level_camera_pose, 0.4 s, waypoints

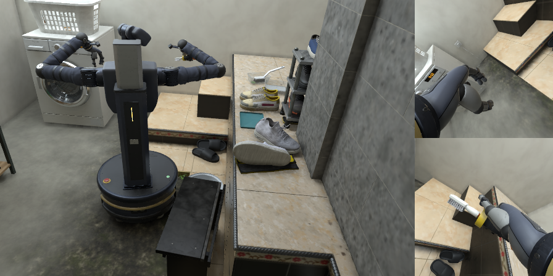R -95 730 2209, 12 97 19, 26 -22 94, 0, tips 66 96 78, 21 45 90, 5 40 84, -11 39 79, -29 45 71. L -714 728 2074, 0 100 0, -33 0 -94, 50, tips 15 -14 124, 23 -79 125, 6 -79 125, -10 -40 66, -22 -39 60. Base. Camera 1564, 3 53 85, 100 -6 0
R476682802512597519526478594000t500500500i500500500m500500500r500500500l500500500 L322682768500600500467500406050t500500500i500500500m500500500r500500500l500500500 B500500500

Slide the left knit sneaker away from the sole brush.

R472683804508598519524480595000t498499502i500499495m500500494r500500495l500500498 Lt500499500
